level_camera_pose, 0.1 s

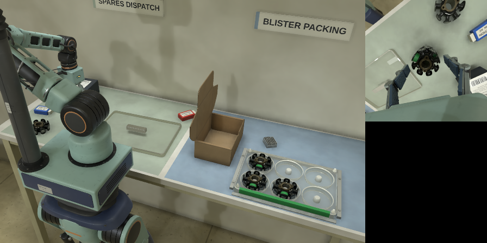R -455 798 1290, 1 100 -1, -82 2 58, 106. Base. Camera 897, 0 56 83, 100 -1 0
R386700572501600499418502558106 B500500500

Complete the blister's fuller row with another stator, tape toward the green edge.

R386700572501600499418501558066
